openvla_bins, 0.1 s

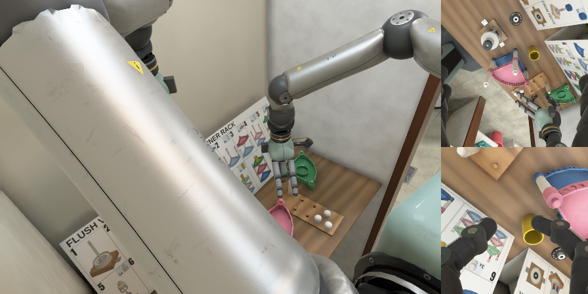R 193 84 955, 11 77 63, 8 63 -78, 34, tips 0 -27 145, 23 102 129, 0 24 146, -23 102 129. L -127 -26 645, 12 76 64, -9 -63 77, 126, tips 0 76 145, 23 -74 147, 0 -74 147, -23 -74 147. Base. Camera 916, -12 -76 -64

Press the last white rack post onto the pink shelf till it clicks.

139 127 144 128 128 128 68 128 128 128 128 128 128 128 128 128 128 128 128 128 128 128 128 128 128 255 128 128 128 128 128 128 128 128 128 128 128 128 128 128 128
